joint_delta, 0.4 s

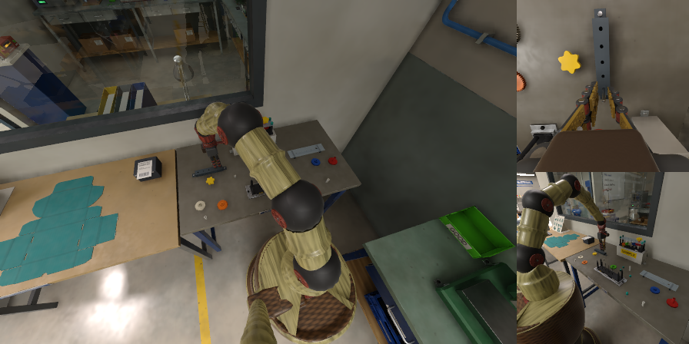R joints -19 35 26 72 0 47 -69, 674 222 69, -1 -1 -100, 100 -4 -1, 20. Torso joints 273. Base. Camera 47 173 891, 51 -17 -84, -31 -95 0

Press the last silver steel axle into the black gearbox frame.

R500505502499500493500500 B500500500
